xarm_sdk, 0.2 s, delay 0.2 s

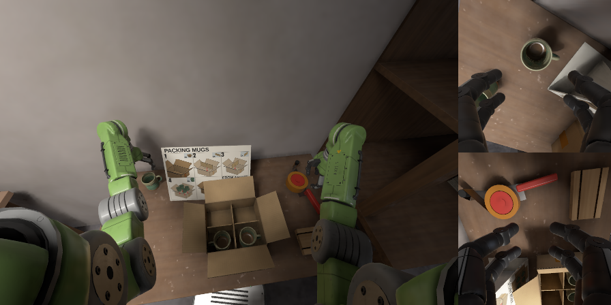R 500 -314 259, 0 -1 -100, -99 -14 0, 39, tips 18 -28 147, 18 28 146, -18 28 146, -18 -28 146. L 515 460 193, -1 -1 -100, 61 -79 0, 86, tips 19 51 146, 18 -51 146, -18 -51 146, -18 51 146. Base. Head 5 52. Camera 110 8 899, 61 5 -79, 9 -100 0
right.set_servo_cartesian([500.2, -314.1, 258.7, -179.9, -0.4, -81.9])
right.set_gripper_position(266)
right.move_thumb(18.5, -27.9, 146.6)
right.move_index(18.4, 27.6, 146.0)
right.move_middle(-18.4, 27.7, 146.5)
right.move_ring(-18.4, -27.9, 146.4)
left.set_servo_cartesian([514.8, 459.6, 193.1, -179.9, 0.9, 37.7])
left.set_gripper_position(581)
left.move_thumb(18.9, 51.3, 146.4)
left.move_index(18.4, -51.0, 146.4)
left.move_middle(-18.4, -50.6, 146.4)
left.move_ring(-18.4, 50.7, 146.3)
base.move(0.0, 0.0, 0.0)
head.move(5.0, 52.0)

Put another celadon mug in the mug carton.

right.set_servo_cartesian([499.7, -314.2, 258.9, -179.9, -0.4, -81.9])
right.set_gripper_position(267)
right.move_index(18.4, 27.7, 146.0)
right.move_middle(-18.4, 27.5, 146.4)
right.move_ring(-18.4, -28.0, 146.4)
left.set_servo_cartesian([532.1, 472.5, 136.3, -179.9, -0.2, 29.2])
left.set_gripper_position(584)
left.move_thumb(18.8, 51.5, 146.4)
left.move_index(18.4, -51.2, 146.4)
left.move_middle(-18.4, -50.9, 146.2)
left.move_ring(-18.4, 51.0, 146.3)
base.move(-0.2, -0.1, 0.0)
head.move(4.9, 52.0)
